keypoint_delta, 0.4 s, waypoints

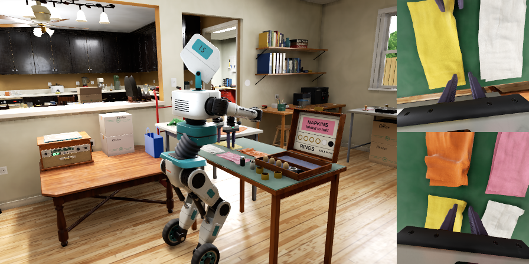R 240 554 1997, 0 100 -1, -85 0 -52, 34. L 140 554 2159, 0 100 0, -85 0 -52, 34. Base. Camera 578, 0 21 98, 100 2 0

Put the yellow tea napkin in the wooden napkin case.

R500512499499501502499501503 L499513500501500500501500500
